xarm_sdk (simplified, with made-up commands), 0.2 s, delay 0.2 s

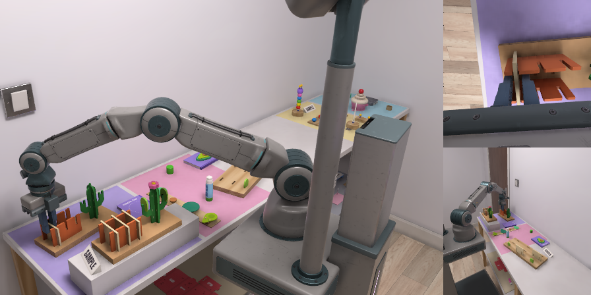R 617 399 67, 0 0 -100, 0 -100 0, 14. Base. Camera -350 940 831, 51 -74 -45, -82 -58 2
arm.set_servo_cartesian([616.6, 398.7, 66.8, -179.9, -0.1, 0.0])
arm.set_gripper_position(108)
base.move(0.0, 0.0, 0.0)

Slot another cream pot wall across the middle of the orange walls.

arm.set_servo_cartesian([616.2, 397.2, 87.2, -179.9, -0.1, -0.7])
